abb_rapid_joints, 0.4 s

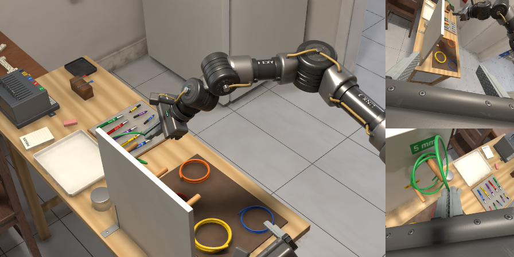R joints 107 50 -103 77 -53 -10 83, 742 -448 1168, 69 -2 -72, 39 -84 39, 3. L joints 105 33 -61 136 -64 -12 -15, 443 8 1332, 44 -77 -45, -70 -61 37, 110. Torso joints 809. Camera 402 629 2189, 15 -73 -67, -99 -16 -4
T_ROB_R: MoveAbsJ [106.7,49.8,-103.3,76.9,-53.3,-10.2,82.9], vmax, fine, tool0;
T_ROB_R: g_MoveTo 3.2;
T_ROB_L: MoveAbsJ [105.0,32.6,-60.9,136.0,-64.3,-12.1,-15.2], vmax, fine, tool0;
T_ROB_L: g_MoveTo 110.0;
Set_torso [809.2];

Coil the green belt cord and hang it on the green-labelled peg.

T_ROB_R: MoveAbsJ [100.9,52.4,-101.9,78.4,-48.0,-4.2,78.3], vmax, fine, tool0;
T_ROB_R: g_MoveTo 0.0;
